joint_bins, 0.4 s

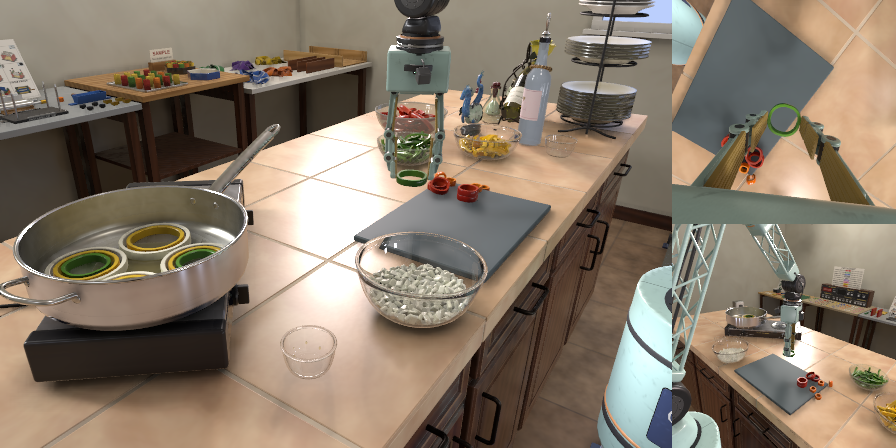R joints 88 18 118 -2 44 66, 47 -601 124, -2 0 -100, 46 -89 -1, 65. Torso joints 54. Base. Camera 1004 -106 493, -73 -53 -43, -59 81 0

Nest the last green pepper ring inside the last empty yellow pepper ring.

101 131 104 126 148 148 89 128 128 128 128
